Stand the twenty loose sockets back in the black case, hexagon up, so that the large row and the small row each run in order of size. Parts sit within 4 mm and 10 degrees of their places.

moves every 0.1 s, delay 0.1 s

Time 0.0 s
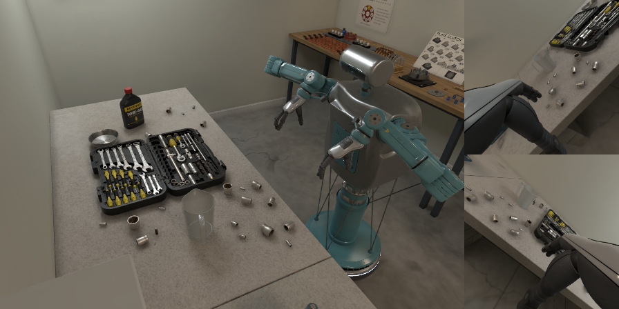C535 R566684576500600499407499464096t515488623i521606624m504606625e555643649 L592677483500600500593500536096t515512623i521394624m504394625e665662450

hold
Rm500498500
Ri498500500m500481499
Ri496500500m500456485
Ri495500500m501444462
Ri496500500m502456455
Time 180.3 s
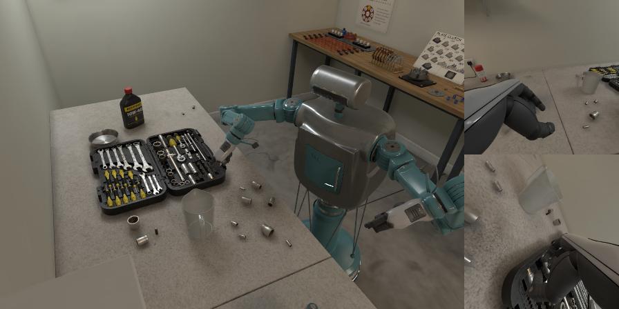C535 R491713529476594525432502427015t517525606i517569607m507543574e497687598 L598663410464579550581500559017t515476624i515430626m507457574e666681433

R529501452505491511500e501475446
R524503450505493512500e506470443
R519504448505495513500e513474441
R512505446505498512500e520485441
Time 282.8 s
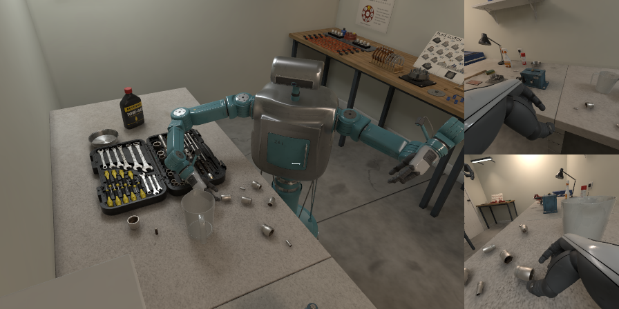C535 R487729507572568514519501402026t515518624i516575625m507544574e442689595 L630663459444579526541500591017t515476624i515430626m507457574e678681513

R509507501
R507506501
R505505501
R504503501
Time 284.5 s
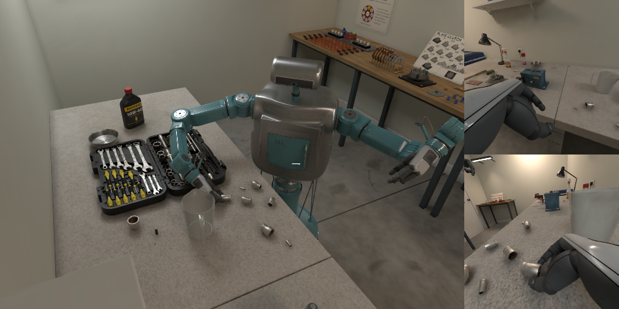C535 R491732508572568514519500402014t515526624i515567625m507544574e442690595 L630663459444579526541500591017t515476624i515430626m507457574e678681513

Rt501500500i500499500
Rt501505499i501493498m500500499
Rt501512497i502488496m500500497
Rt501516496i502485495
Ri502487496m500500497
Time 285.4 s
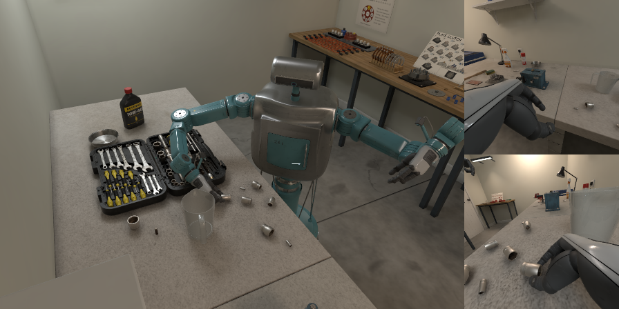C535 R491732508572568514519500402012t515527624i515564625m507544569e442690595 L630663459444579526541500591017t515476624i515430626m507457574e678681513

R500498500
R500493500m500500497
R500487500
R500482500m500500497
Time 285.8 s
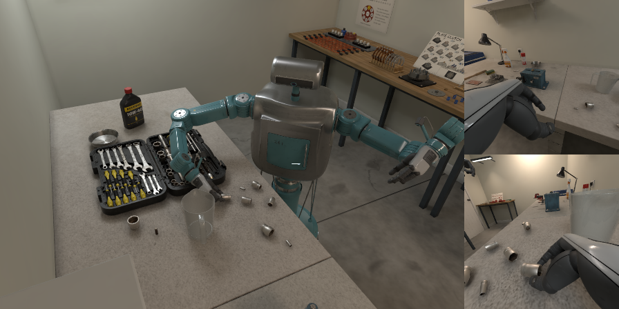C535 R491729508572568514519500402012t514527624i515564625m507544566e442689595 L630663459444579526541500591017t515476624i515430626m507457574e678681513

R500474500
R499464501
R495458504499502503500t503515496m500501499
R489457508499504508500e495476516
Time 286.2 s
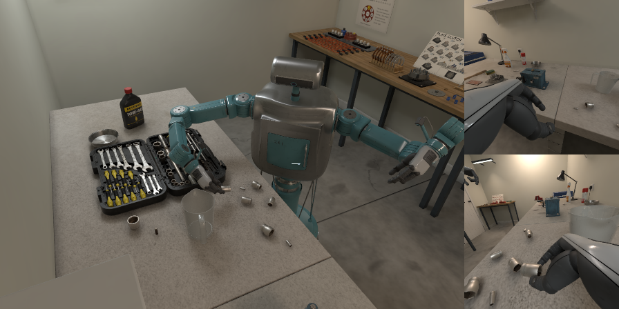C535 R490716508571570513518500402012t514527624i515564625m507544564e441684597 L630663459444579526541500591017t515476624i515430626m507457574e678681513

R484464513499506512500
R481477516498507515500
R479488517498508516500
R478493518499509517500
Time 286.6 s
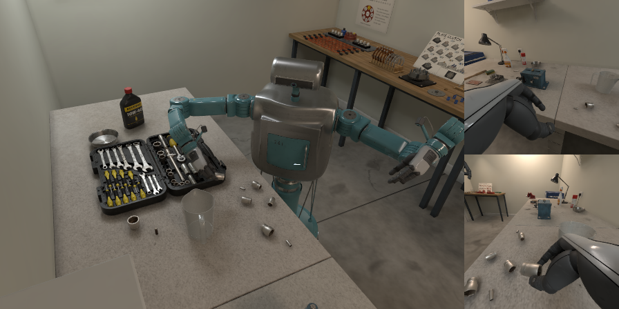C535 R482705514556583504507500400012t515527624i515564625m507545563e439676606 L630663459444579526541500591017t515476624i515430626m507457574e678681512

R479494518500509517500
R479495517501508517500
R479495517501508517500
R479495517501508517500
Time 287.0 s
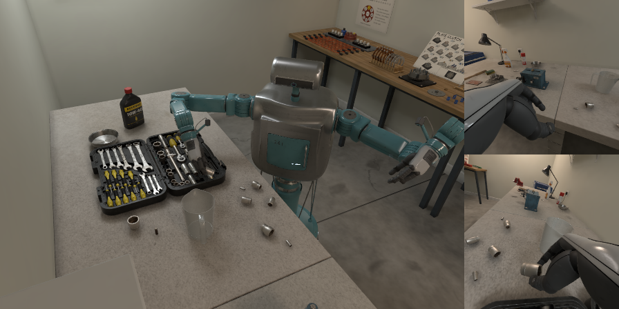C535 R472704521534594498494500400012t515527624i515564625m507545563e440674615 L630663459444579526541500591017t515476624i515430626m507457574e678681513

R479495517502508517500
R479495516503509517500
R479496516503509517500
R480498516504508517500
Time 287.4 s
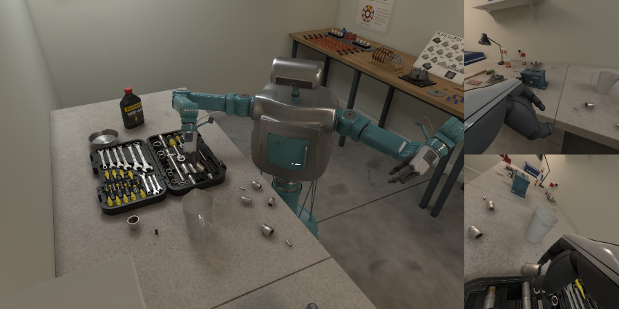C535 R462702528509600498481500402012t515527624i515564625m507545563e440673620 L630663459444579526541500591017t515476624i515430626m507457574e678681513

R480500516505508517500
R479501516505508517500
R478502515505508517500
R479502515506508516500
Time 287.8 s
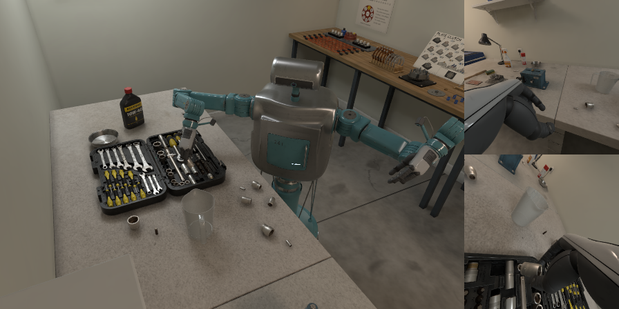C535 R452702535485599504470500405012t516527624i515564625m507545563e440673621 L630663459444579526541500591017t515476624i515430626m507457574e678681512

R479503515507509516500
R479503515507509516500
R479504515507508516500
R479504515508508516500
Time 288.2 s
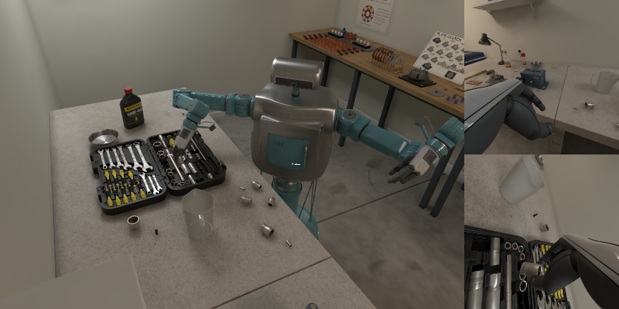C535 R442703541464592516458500409012t516527624i515564625m507545563e440674621 L630663459444579526541500591017t515476624i515430626m507457574e678681512

R478505515508508516500
R478506514509508515500
R480510513508508513500
R485515510506506510500
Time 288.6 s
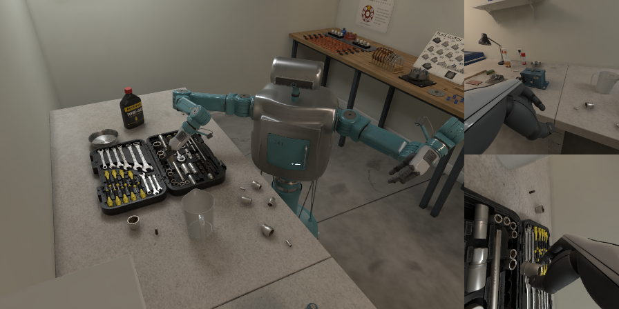C535 R432706548448580532448500415012t516527624i515564625m507545563e440675619 L630663459444579526541500591017t515476624i515430626m507457574e678681513

R490519508505504507500
R494519505503503505500
R497517502
R498514501501501501500t501516495
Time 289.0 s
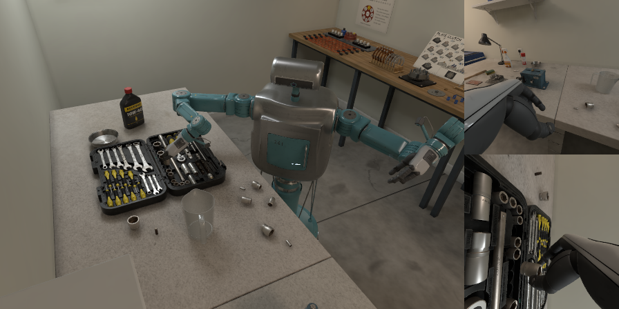C535 R429713550444574537444499417012t516527624i515564625m507545563e440677619 L630663459444579526541500591017t515476624i515430626m507457574e678681513

R499509501
R500504500
hold
hold
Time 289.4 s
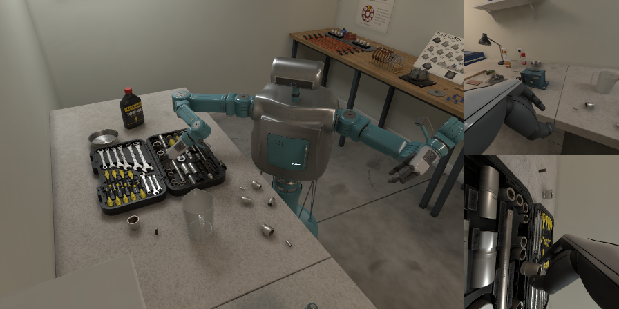C535 R429715551444574538443500418012t516528624i515564625m507545563e440677619 L630663459444579526541500591017t515476624i515430626m507457574e678681513

hold
hold
hold
R500499499
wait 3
R500500500
R500502500500500501500
R500504500
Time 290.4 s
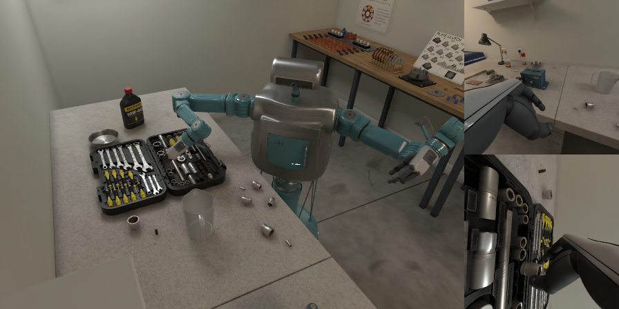C535 R429716550444573538443500418012t516528624i515564625m507545563e440677618 L630663459444579526541500591017t515476624i515430626m507457574e678681513

R500505500
R499505500
R499505500501500500500t500515496
R500505500e499496500
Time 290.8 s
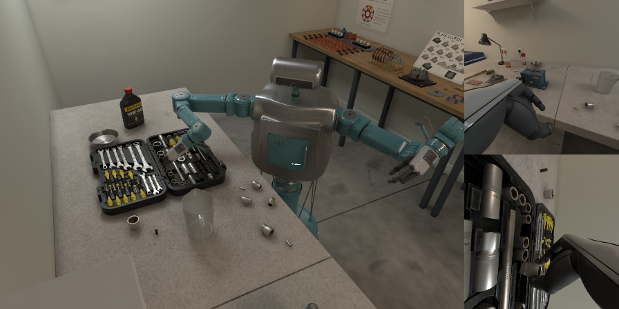C535 R429718550444573539443500418012t516528624i515564625m507545563e440678618 L630663459444579526541500591017t515476624i515430626m507457574e678681513

R500505500e500497500
R500504500
R500506500
R500504500
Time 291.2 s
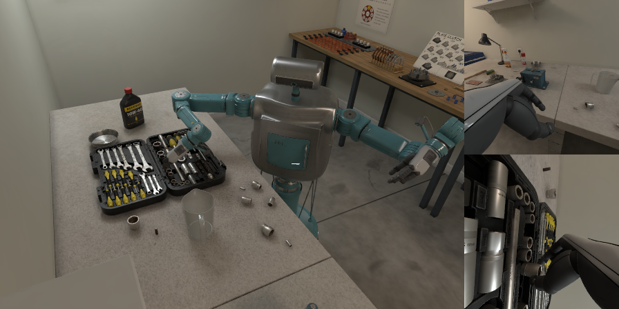C535 R429720550444573539443500418012t515527624i515564625m507545563e440677618 L630663459444579526541500591017t515476624i515430626m507457574e678681513

R500503500
R500502501
R500503500
hold
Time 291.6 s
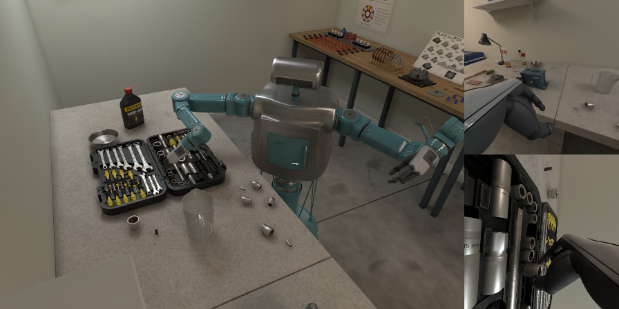C535 R428721550444573539443500418012t515527624i515564625m507545563e440678618 L630663459444579526541500591017t515476624i515430626m507457574e678681513

R500502500
R500502500
hold
hold
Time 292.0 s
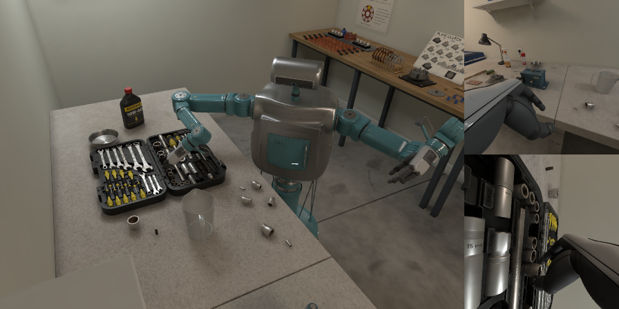C535 R428722550444573539443500418012t515527624i515564625m507545563e440678618 L630663459444579526541500591017t515476624i515430626m507457574e678681513

hold
Rt501509498i501491498
Rt500502500i500499500
Rt500499500i500501500
Rt500499500i500501500
Rt500498500i500502500
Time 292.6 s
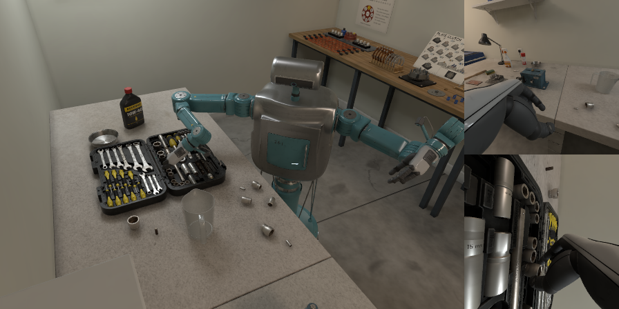C535 R428722550444573539443500418015t515526624i515566626m507545563e440678618 L630663459444579526541500591017t515476624i515430626m507457574e678681513

Rt500498500i500502500
Ri500503500m500499505
Rm499500506
Ri500502500m499500506
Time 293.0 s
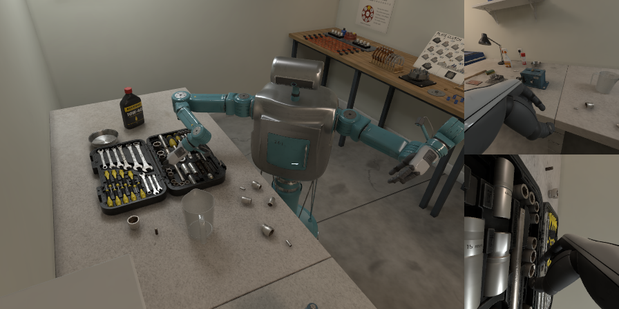C535 R428722550444573539443500418017t515524624i515569625m507544565e440678618 L630663459444579526541500591017t515476624i515430626m507457574e678681513

Rm500500503
Rm500500502
Rm500500502
Rm500500502
Rm500500502
Rm500500502
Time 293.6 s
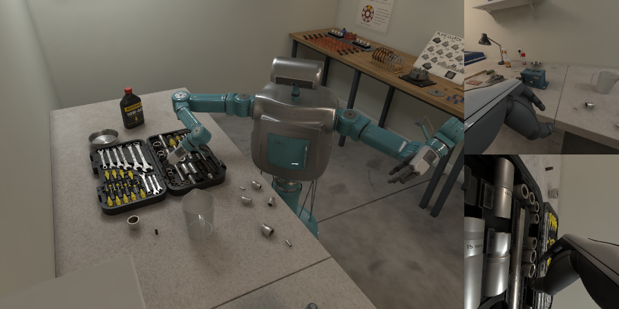C535 R429722550444573539443500418018t515524624i515570626m506544572e440678618 L630663459444579526541500591017t515476624i515430626m507457574e678681513

Rm500500502
R500492498499500499500m500500502
R498483495498501498500
R495479490496502495500m500500501
R493481483494504492500t500498500i500501500
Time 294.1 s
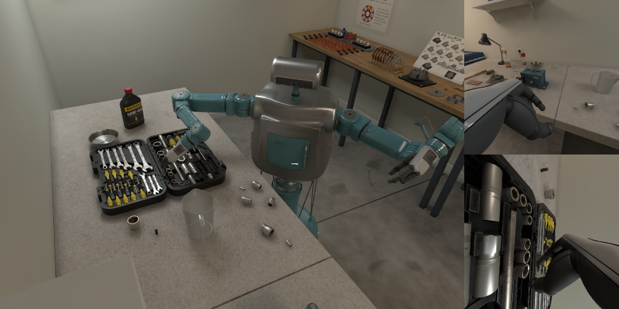C535 R428717548447576537442500418018t515524624i515570626m506544574e440677617 L630663459444579526541500591017t515476624i515430626m507457574e678681513

R491486477492505489500t500493500i500507500
R490492474490505487500t501487500i500512500
R488496473489506487500
R488498473488506487500
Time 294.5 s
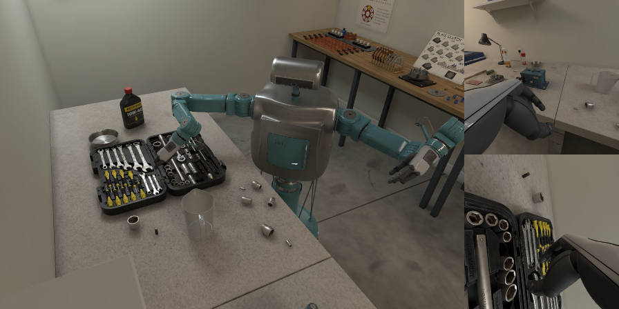C535 R424713538464588530436500423033t515514624i515580626m506544574e439675612 L630663459444579526541500591017t515476624i515430626m507457574e678681513

R488499473488506488500t500497500
R488499473488506488500
R488499474488506488500
R489499474487506489500e500497490
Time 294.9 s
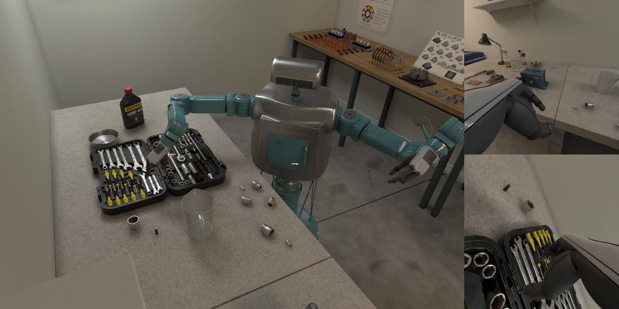C535 R420713526484597517429501429037t515511624i515582626m506544574e439675607 L630663459444579526541500591017t515476624i515430626m507457574e678681513

R489500474487506489500
R488499473486506489500
R488500474486506489500
R489500474486506490500
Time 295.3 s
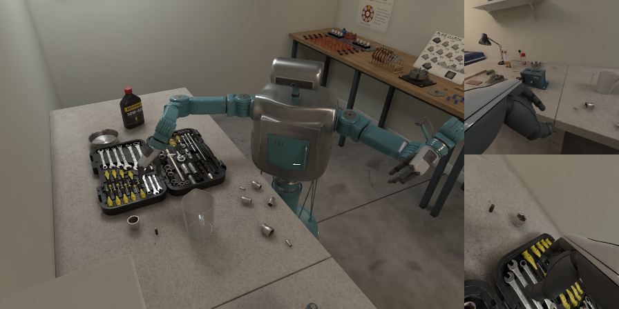C535 R416713514501600499423500436037t515511624i515582626m506544574e440675602 L630663459444579525541500591017t515476624i515430626m507457574e678681512

R489500474486506490500
R489501474486506490500
R488501474486507491500
R489501474486507491500
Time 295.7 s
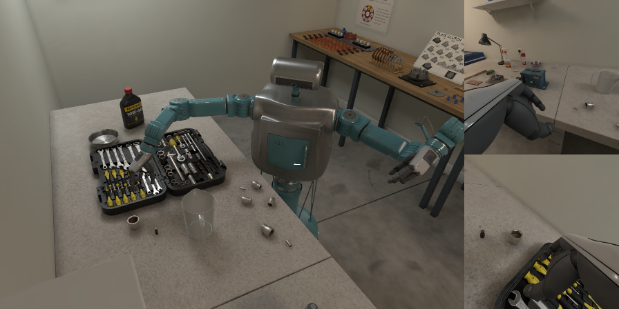C535 R412713502515597479418500443037t515511624i515582626m506544574e440677597 L630663459444579525541500591017t515476624i515430626m507457574e678681512

R489501474485506492500
R489501475485506492500
R490501476485506492500
R490501477486506493500
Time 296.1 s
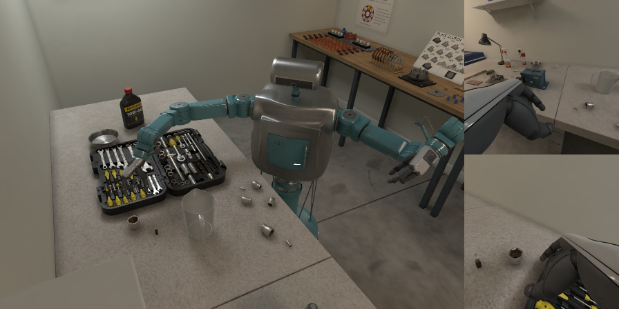C535 R408713490524587458413500450037t515511624i515582626m506544574e442680592 L630663459444579526541500591017t515476624i515430626m507457574e678681512

R492501480488505494500
R494501484491504496500
R495501488493503497500e503501494
R497501491494502498500
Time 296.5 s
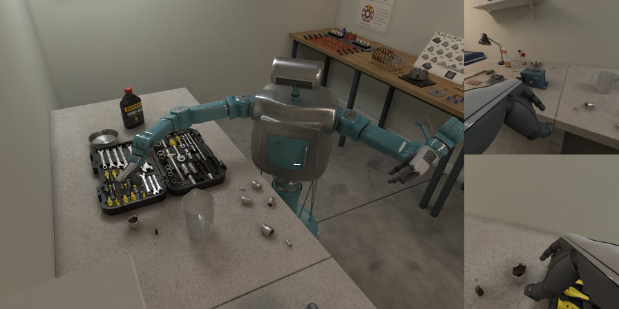C535 R406713483527579445410500455037t515511624i515582626m506544574e443682587 L630663459444579526541500591017t515476624i515430626m507457574e678681513

R498500495
R499500498499501499500
hold
R500500500
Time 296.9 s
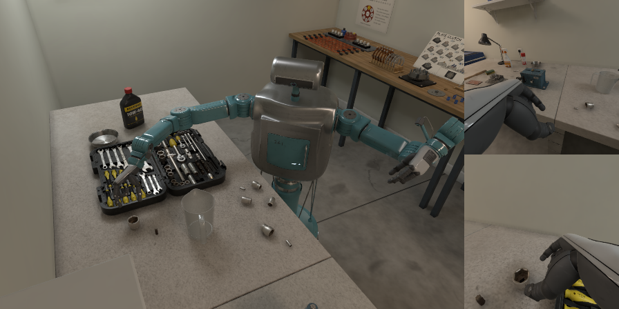C535 R405713481528576442410500457037t515511624i515582626m506544574e443682586 L630663459444579526541500591017t515476624i515430626m507457574e678681513

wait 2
R501507495
R503513489
R505518485
R505519484500500501500
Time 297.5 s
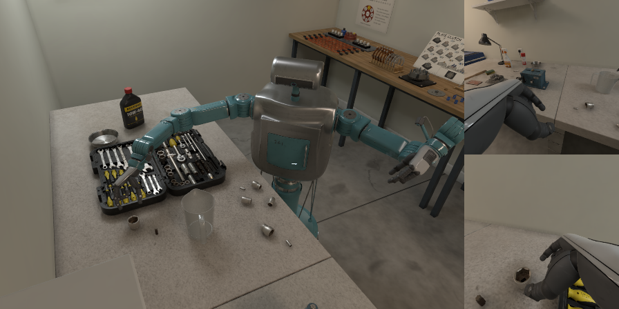C535 R406717478528577442410500457037t515511624i515582626m506544574e445684583 L630663459444579526541500591017t515476624i515430626m507457574e678681513

R504517486
R504514488
R504510491
R503508494
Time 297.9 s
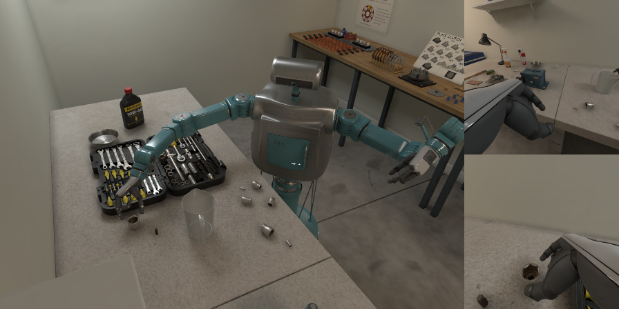C535 R408723473527577442410499457037t515511624i515582626m506544574e447687577 L630663459444579526541500591017t515476624i515430626m507457574e678681513

R502506495
R501505496
R502503497
R501502498
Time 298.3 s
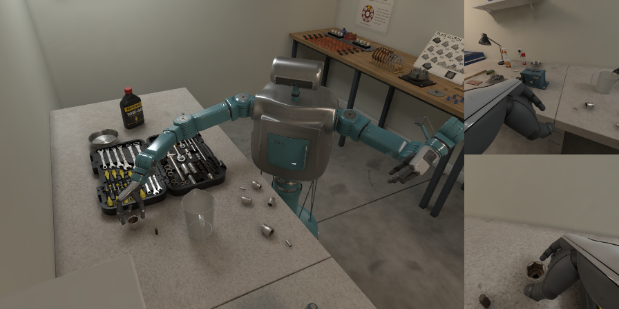C535 R409726471527577442410499457037t515511624i515582626m506544574e448688575 L630663459444579526541500591017t515476624i515430626m507457574e678681513

hold
R500501500
hold
R500500500t500506500i500495500
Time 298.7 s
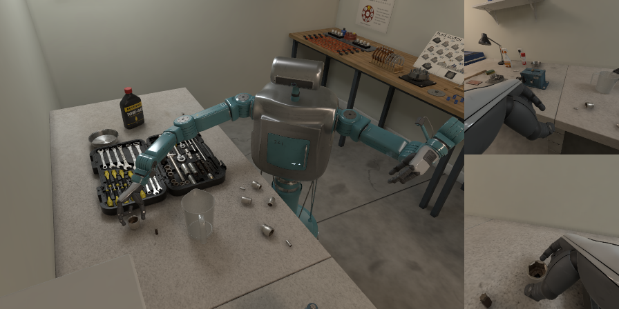C535 R409726470527577442410499457037t515511624i515582626m506544574e449688575 L630663459444579526541500591017t515476624i515430626m507457574e678681513

hold
Ri500495500
Rt500504500i500495500
Rt500504500i500495500
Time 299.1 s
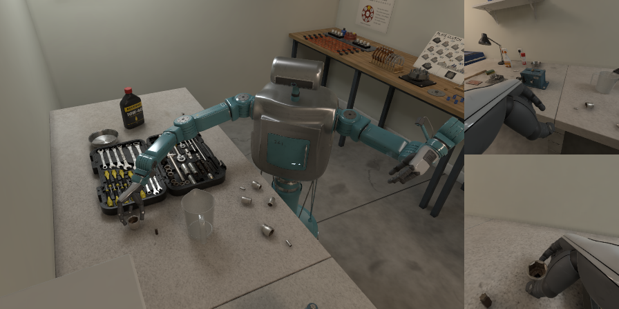C535 R409726470527577442410499457029t515516624i515577626m506544574e449688575 L630663459444579526541500591017t515476624i515430626m507457574e678681513

Ri500494500
Rt500504500i500494500
Rt499500500i500498500
Rt500508499i501491498m500500499
Rt501516497i502484496m500500497
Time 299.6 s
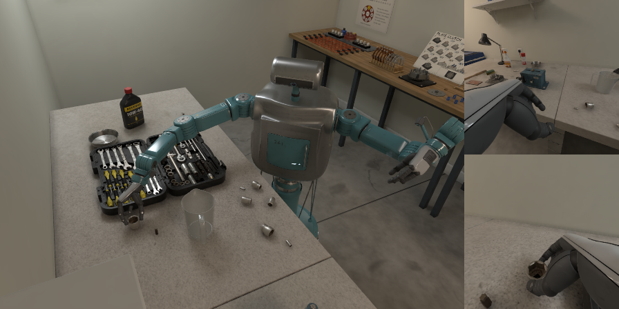C535 R409726470527577442410499457025t515518625i515573626m506544574e449688575 L630663459444579526541500591017t515476624i515430626m507457574e678681513

Rt502522495i503479494
Rm500500497
Rt502522495i503479495m500500497
Ri502479494m500500497
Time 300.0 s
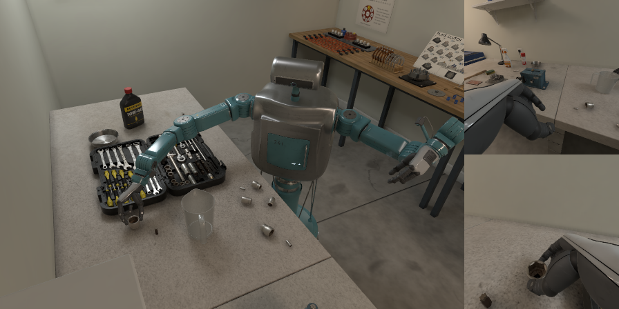C535 R409726470527577442410499457023t515520624i516572625m507544570e449688575 L630663459444579526541500591017t515476624i515430626m507457574e678681513

Rm500500497
Rm500500497
hold
Rm500500497
R499496501
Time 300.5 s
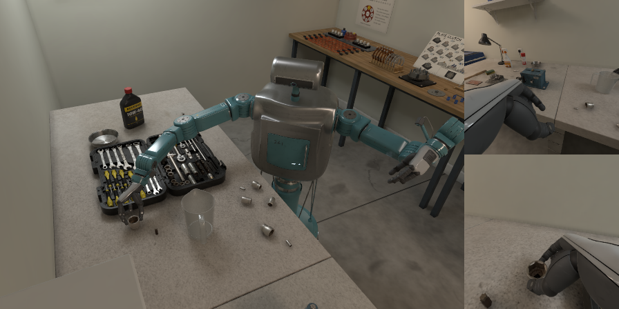C535 R409726470527577442410499457023t515520624i515572625m507544566e449688575 L630663459444579526541500591017t515476624i515430626m507457574e678681513

R498491501
R497483501m500501498
R496478503
R490471508
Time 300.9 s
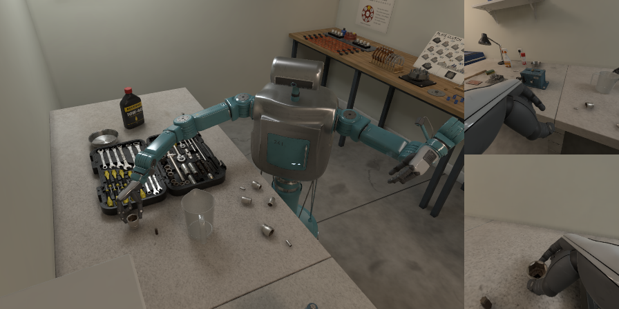C535 R408722471527577442410500457023t515520624i515572625m507544564e448686575 L630663459444579526541500591017t515476624i515430626m507457574e678681513

R485467514
R483467525500500499500
R487472537e485487535
R499478545
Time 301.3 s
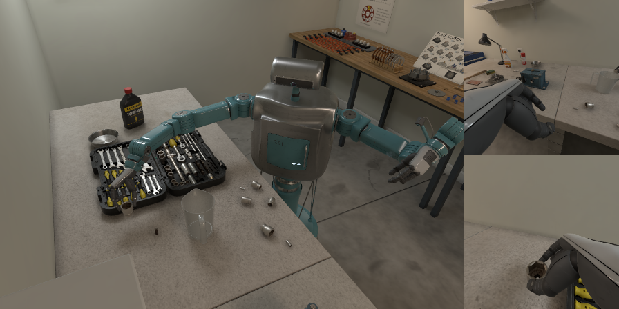C535 R402709478528577442410500457023t515520624i515572625m507545563e444680584 L630663459444579526541500591017t515476624i515430626m507457574e678681513

R511485549
R519489549
R522490548
R522491545
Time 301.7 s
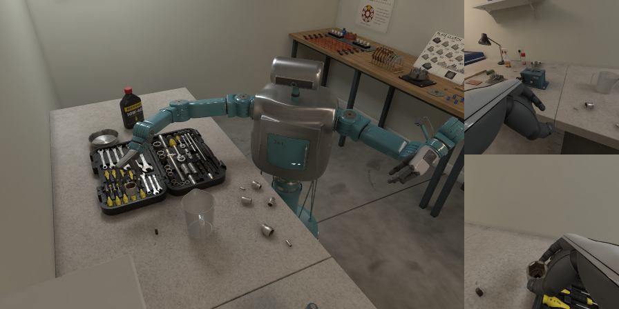C535 R406703499527577442410499457023t515520624i515572625m507545563e439678608 L630663459444579526541500591017t515476624i515430626m507457574e678681513

R520492542
R516493534
R512495526
R507497514
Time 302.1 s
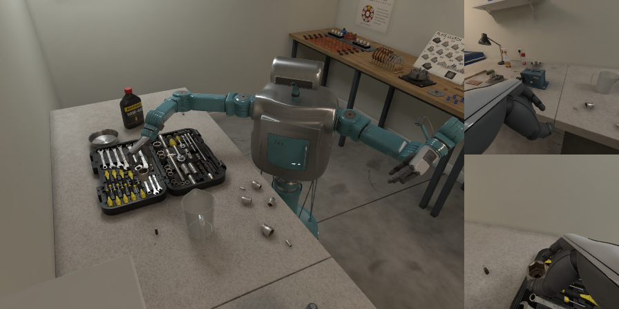C535 R414700515527577442410499457023t515520624i515571625m507545563e441676625 L630663459444579526541500591017t515476624i515430626m507457574e678681513

hold
hold
hold
B497499497
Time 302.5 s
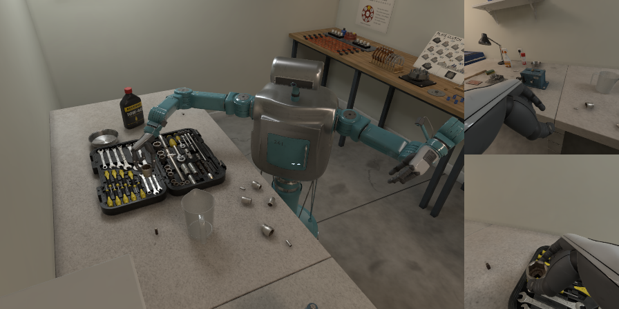C535 R415700517528577442410500457023t515520624i515571625m507545563e441676626 L630663459444579526541500591017t515476624i515430626m507457574e678681513

B487496488
R500499502 B473492476
B460488465
B450486457
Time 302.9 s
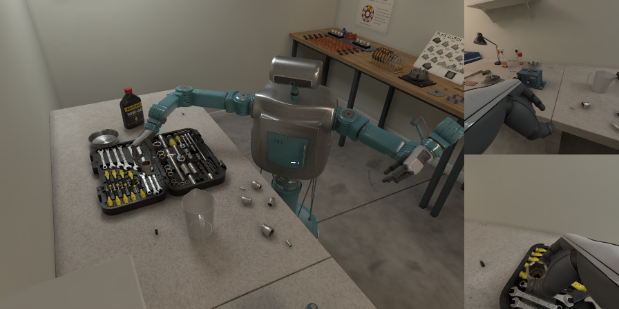C535 R411700533525577441408500461023t515520624i515571625m507545563e443676646 L623663464446579529546500589017t515476624i515430626m507457574e672681517

B445485453
B445485452
B450486455
B457487462
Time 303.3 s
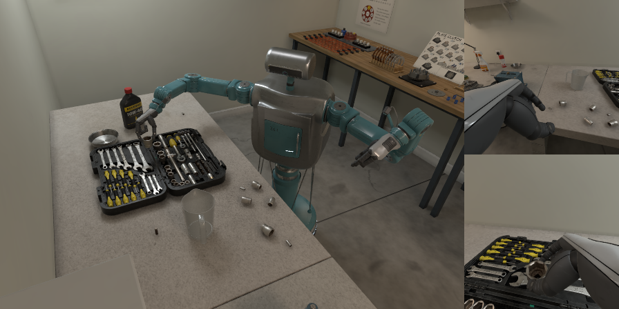C535 R403699584516577438403500475023t515520624i515571625m507545563e451676690 L603663485450579536558500581017t515476624i515430626m507457574e659681530

B468490472
B482495483
hold
hold
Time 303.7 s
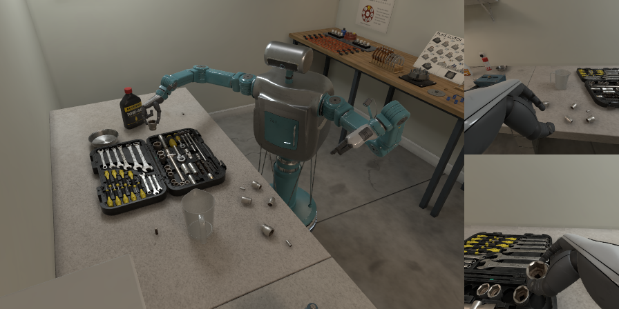C535 R402699611511576436402500482023t515520624i515571625m507545563e457676708 L594662497453579539564500577017t515476624i515430626m507457574e655681535

hold
hold
hold
hold
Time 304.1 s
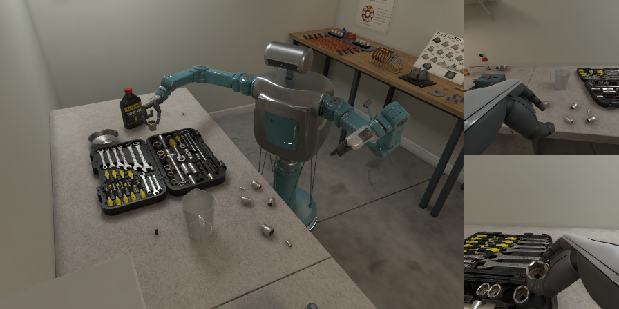C535 R402700609511577437402500482023t515520624i515571625m507545563e456676707 L594663496453579539564500577017t515476624i515430626m507457574e655681535

R500508500
R501516500
R501523500
R500524499
